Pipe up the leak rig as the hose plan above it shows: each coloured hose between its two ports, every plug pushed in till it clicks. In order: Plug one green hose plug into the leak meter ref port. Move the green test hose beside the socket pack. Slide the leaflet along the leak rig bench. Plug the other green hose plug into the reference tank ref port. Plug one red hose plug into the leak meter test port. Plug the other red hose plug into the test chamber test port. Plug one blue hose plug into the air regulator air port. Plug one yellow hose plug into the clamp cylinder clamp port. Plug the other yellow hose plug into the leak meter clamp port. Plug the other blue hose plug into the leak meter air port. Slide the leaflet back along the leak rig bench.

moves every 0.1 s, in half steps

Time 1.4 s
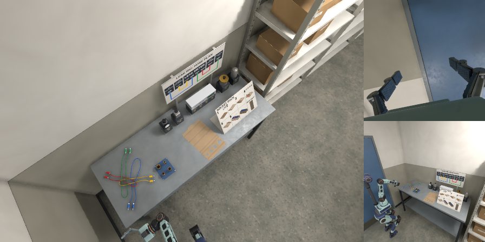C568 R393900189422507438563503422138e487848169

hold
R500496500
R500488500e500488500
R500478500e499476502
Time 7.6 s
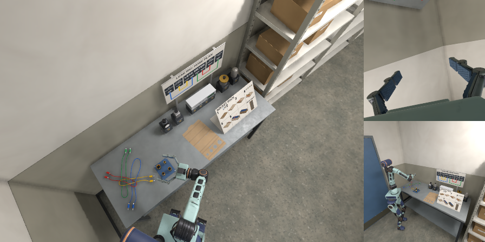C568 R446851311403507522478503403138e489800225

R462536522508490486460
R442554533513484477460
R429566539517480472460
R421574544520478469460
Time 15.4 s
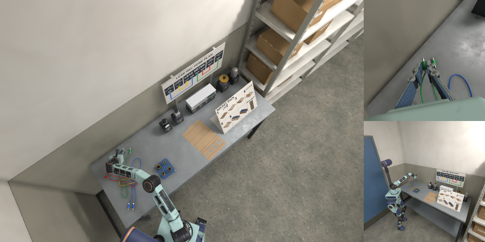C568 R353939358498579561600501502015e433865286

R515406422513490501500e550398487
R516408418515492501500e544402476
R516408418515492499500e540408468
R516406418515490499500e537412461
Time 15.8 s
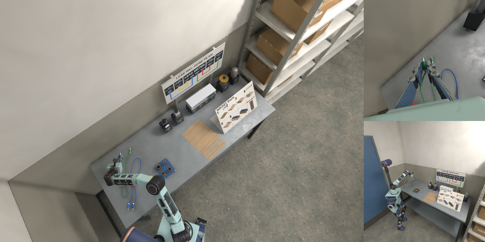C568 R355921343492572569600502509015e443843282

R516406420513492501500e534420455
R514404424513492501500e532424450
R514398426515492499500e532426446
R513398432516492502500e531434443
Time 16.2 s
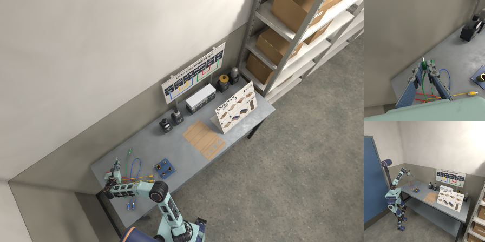C568 R359896324485562577598501518015e451826271

R510392440516492502500e533438438
R508390445516492502500e531444437
R506386451516494502500e532448435
R506382457516494502500e532452433
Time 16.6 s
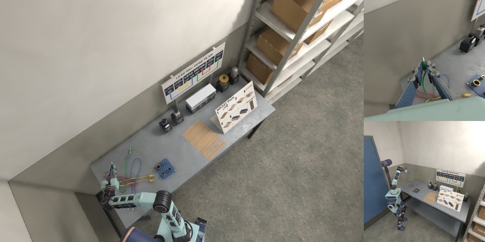C568 R361872312479552583597501524015e459813257

R504380463516494504500e532458435
R503378469518494505500e532464435
R500378477518494505500e527470440
R498376482518494505500e525474441
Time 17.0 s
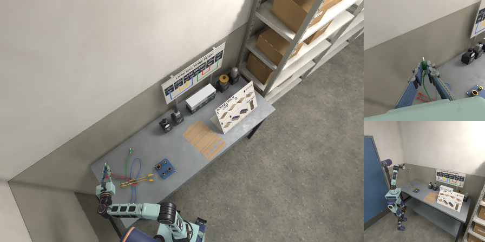C568 R361845306474540588596501529015e466805243

R499376485515496506500e521480446
R499376485515496506500e518484447
R499374487517494506500e518486453
R498376489519492507500e520494482
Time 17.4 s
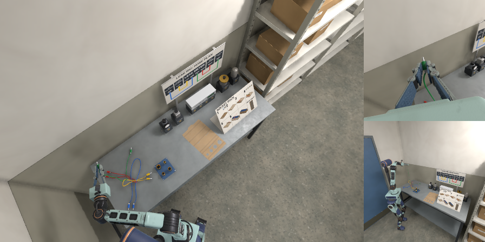C568 R361818303468529590594501533015e470801232

R499378491519490507500e521502512
R500376494519490507500e520504525
R500374494518488509500e518502520
R500374494517486511500e517502511
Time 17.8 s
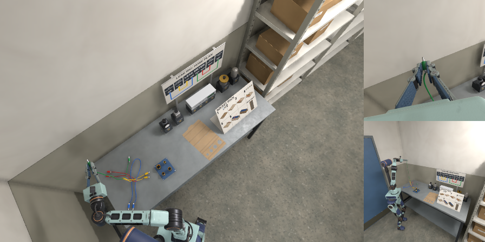C568 R361791301459516590591502542015e475801236

R500372496519484512500e516504513
R500374496519482512500
R499374497519480512500
R500372500518478514500
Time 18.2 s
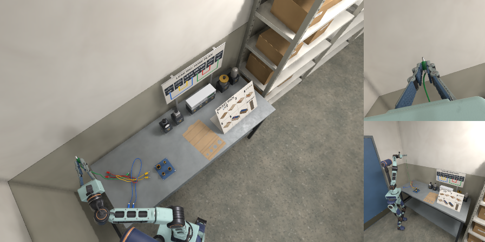C568 R361766300448503585585503552015e477802239

R500374500518476514500e502510529
R500374500520476514500e494512532
R499376502520476514500e485510528
R498380499518476514500e474510524
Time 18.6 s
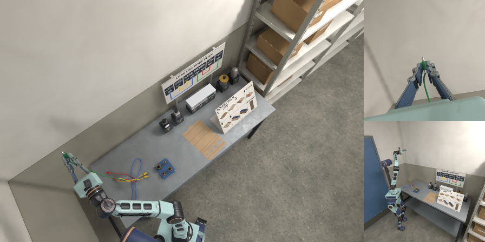C568 R362736300432486572573502569015e475804244

R498396499516480513500e464510520
R497416501513484511500
R497438501510488508500
R498458499509492505500
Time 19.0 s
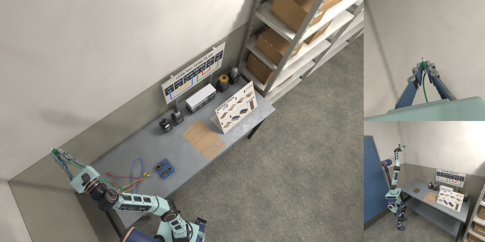C568 R362719300426476563564500576015e466806247

R498476499
hold
hold
hold
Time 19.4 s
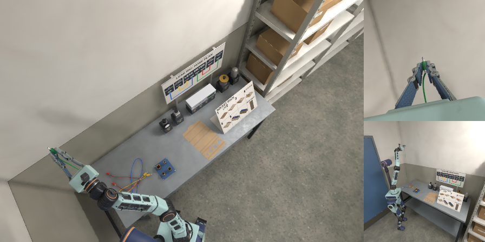C568 R361717300426474562564500577015e464806247

hold
hold
hold
hold
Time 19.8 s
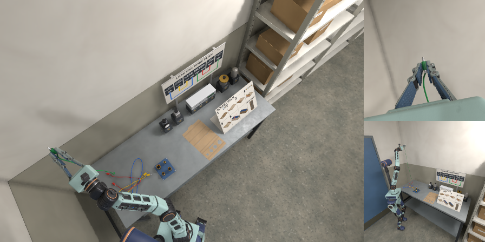C568 R361717300426474562564500577015e464806247

hold
hold
hold
hold
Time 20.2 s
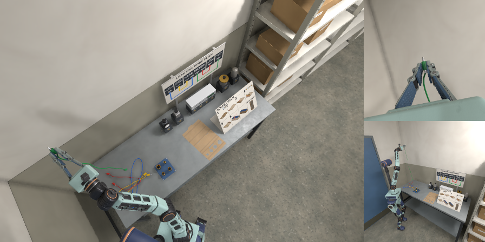C568 R361717300426474562564500577015e464806247

hold
hold
hold
hold
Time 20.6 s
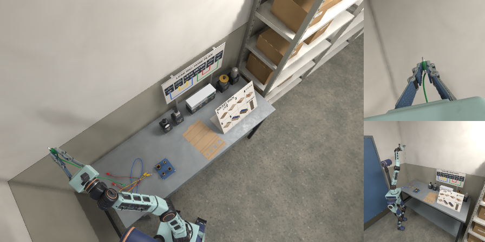C568 R361717300426474562564500577015e464806247

hold
hold
hold
hold
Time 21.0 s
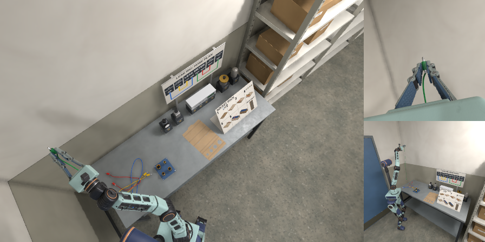C568 R361717300426474562564500577015e464806247

hold
hold
B502498500
B506495500
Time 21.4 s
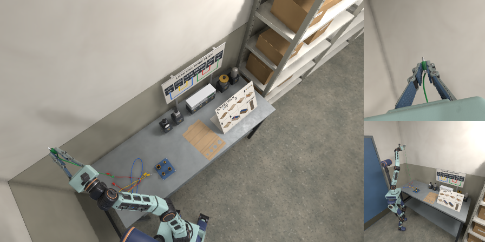C568 R362717300426474562564500577015e465806247

B511491501
B516488501
B521485501
B525483500
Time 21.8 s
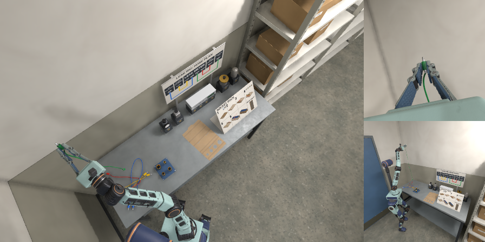C568 R369717306426474562564500577015e471806252

B528480500
B531476501
B535473501
B539471501
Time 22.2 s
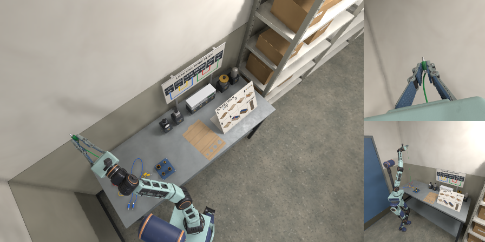C568 R384717316426474562564500577015e485806262

R503500503500498500500 B541470501
B545468501
B546466501
B549464502
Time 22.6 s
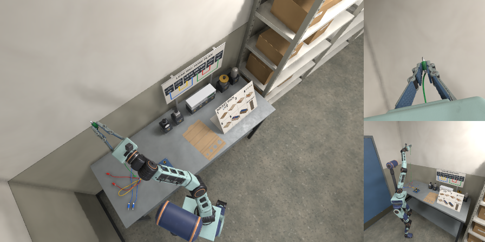C568 R403717330425474561563500578015e504806276

B550463502
B552462501
B552462501
B553461501
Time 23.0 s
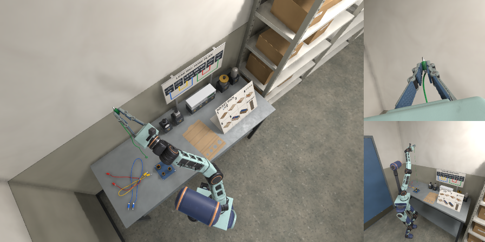C568 R426717346425474560562500578015e527806292

B553461501
B553461502
B552462502
B551462501
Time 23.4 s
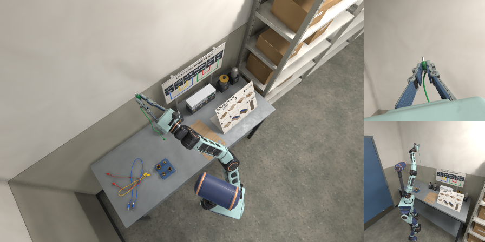C568 R448717363424474560562500578015e550806310

B549464501
B547465501
R500500500 B545467501
B543468501
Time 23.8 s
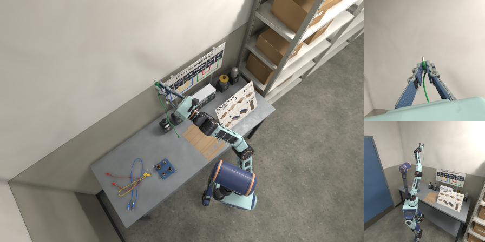C568 R469717378424474560562500579015e571806325

B540471501
B537473501
B534475501
B531477501
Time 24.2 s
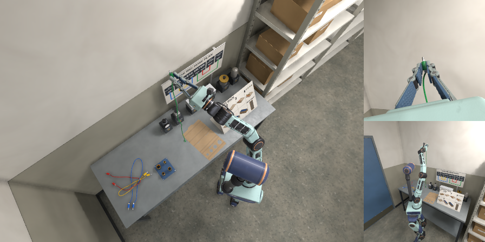C568 R482717388424474560562500579015e587806337

B527480501
B523483501
B518487500
B513490500
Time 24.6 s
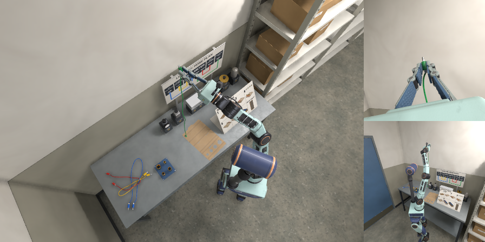C568 R493717396424474559561500579015e597806345

B509493500
B505496500
hold
hold
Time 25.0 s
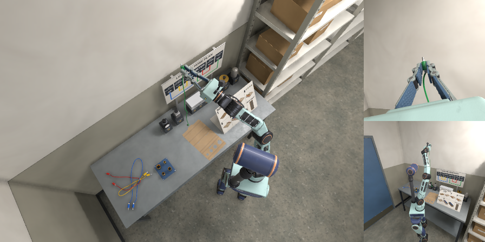C568 R495717397424474559561500579015e600806347

hold
hold
hold
hold
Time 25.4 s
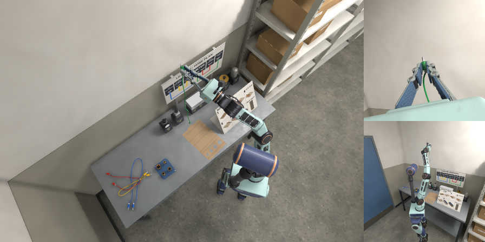C568 R495717397424474559561500579015e599806347

hold
R500526500
R502558501e574500520
R508586501e591506526
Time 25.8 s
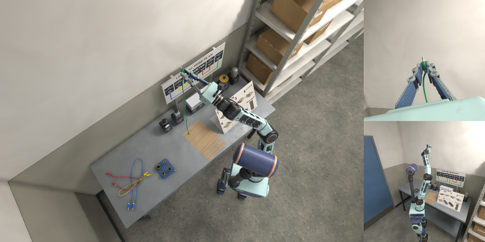C568 R495726397424473560562500578015e608806349

R509602499e591510525
R511612498e588514521
R519620496497500497500e581520525
R527624496495502496500e574528531
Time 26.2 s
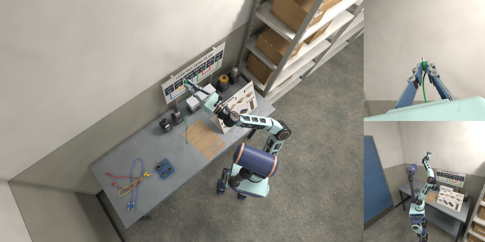C568 R499751396424474560562500578015e627809354

R534624496496502494500
R539620498495502492500
R544620502491504490500
R543618510487506484500
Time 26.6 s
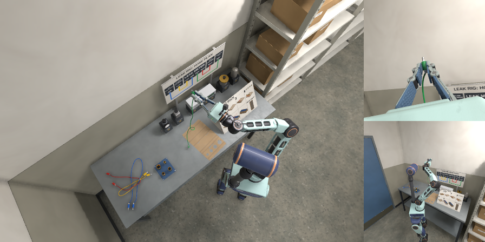C568 R508777396424480562564499577015e643817360

R537620516483508478500
R526622527480510473500
R516622536477510470500
R507624543476510467500
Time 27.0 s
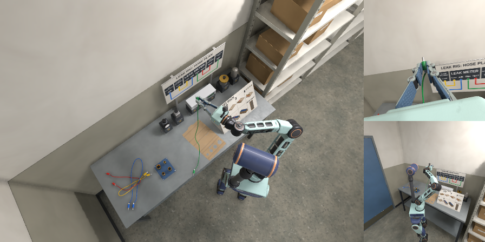C568 R513800401427501568568498573015e650820360

R501624548474512467500
R496620548476512467500
R495618547479512466500
R496620548479512466500
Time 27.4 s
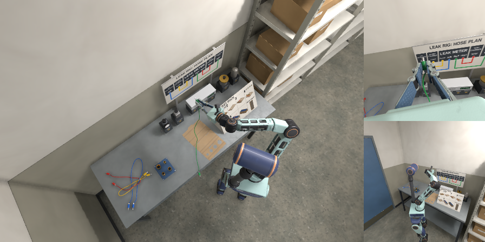C568 R513830413439534571573491567015e644817359

R498618544483510468500
R502618544486508469500e456496515
R505622543488508470500e453500521
R508622540492510471500e454500519
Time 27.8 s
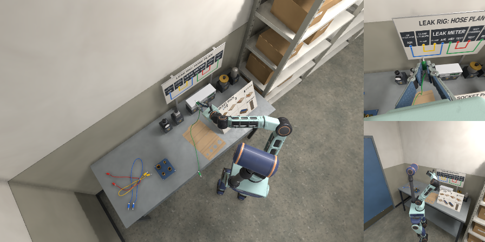C568 R513856423454553571575481563015e634816362

R512618535495508474500e454502519
R516620530497508475500e455508523
R518622531499508474500e452514531
R519624529500508472500e448522536
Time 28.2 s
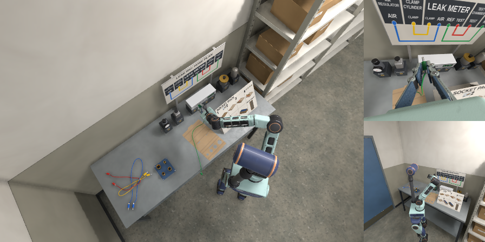C568 R517883430470562573574467559015e624817367

R520620527500508472500e444530540
R520620525502508473500e442538546
R520622525501510470500e436548550
R521622523501510470500e432556549
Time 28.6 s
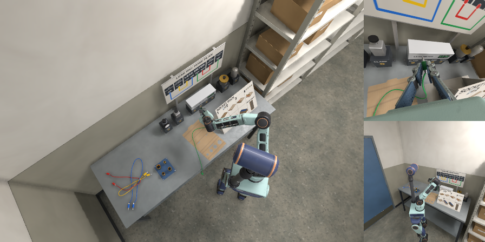C568 R521910436489565575569451553015e611826377

R519620522502510473500e431562546
R518612520503508475500e437564542
R517598517502508479500e444562534
R516586513503506482500e453556527
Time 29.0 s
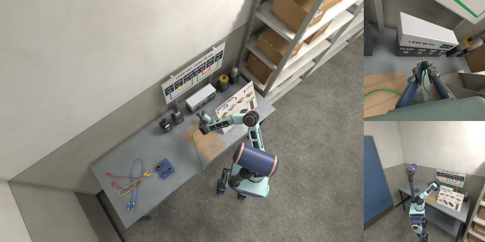C568 R525931440504565576563439549015e597839386

R512574509503504486500e462550520
R508554507504502491500
R506536507502502494500
R503520503
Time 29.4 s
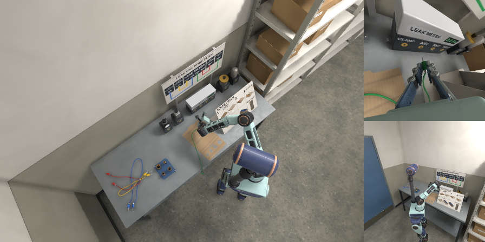C568 R527944442511562578558433545015e590848389

hold
R501500498500500500500
hold
hold
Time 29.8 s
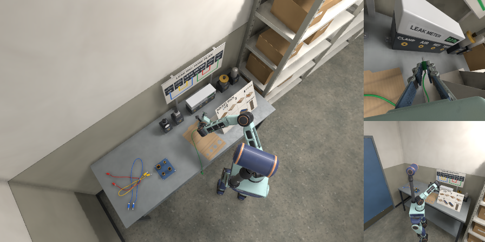C568 R527944442511562578558433545015e590848389

hold
hold
hold
hold
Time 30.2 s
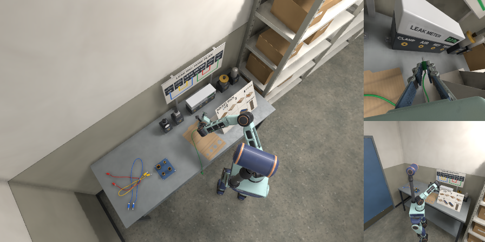C568 R527944442511562578558433545015e590848389

hold
R512514520501506496500
R524530539503514493500
R527542547504516491500
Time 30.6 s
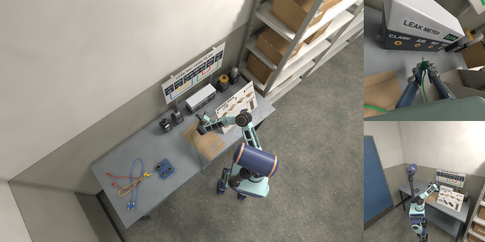C568 R530947446517561577559431542015e588852390

R523540545503512493500
R519518550501502498500e514522514
R517494551498490506500
R522492554496484509500
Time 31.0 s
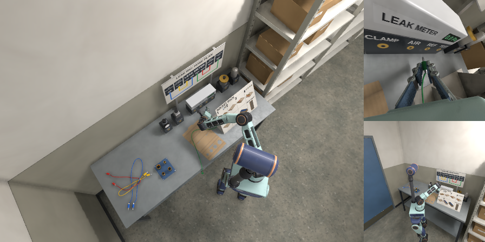C568 R534951458518561577558430541015e589856393

R524502550498484510500
R520512538500490506500
R513514522499496502500
R506508511
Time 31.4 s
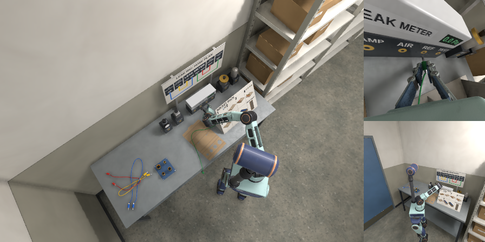C568 R538954465511562578558433545015e597856394

hold
hold
hold
hold
